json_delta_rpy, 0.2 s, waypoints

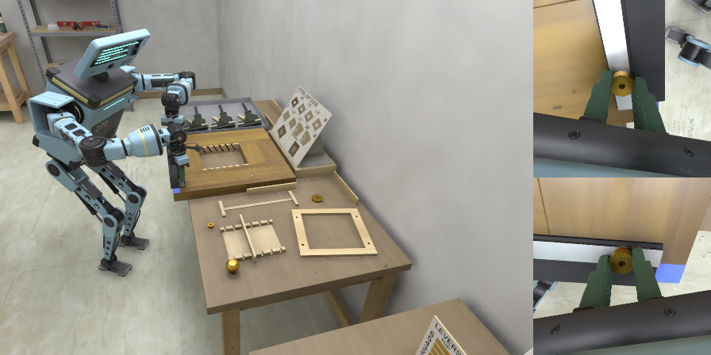R 606 -221 874, -1 0 -100, 74 -67 -1, 23. L 405 124 875, 0 0 -100, -99 -14 0, 23. Base. Camera 1255 -1382 1712, -18 82 -54, 97 24 4

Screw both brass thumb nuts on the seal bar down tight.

{"right": {"position": {"x": 1.6, "y": 0.7, "z": 0.3}, "rotation": {"roll": -0.7, "pitch": -0.4, "yaw": -52.2}, "grip": 0.00}, "left": {"position": {"x": 1.0, "y": 0.9, "z": 0.4}, "rotation": {"roll": 0.0, "pitch": 0.0, "yaw": -51.8}, "grip": 0.00}, "base": {"forward": 0.2, "left": -0.2, "turn_left": 0.0}}
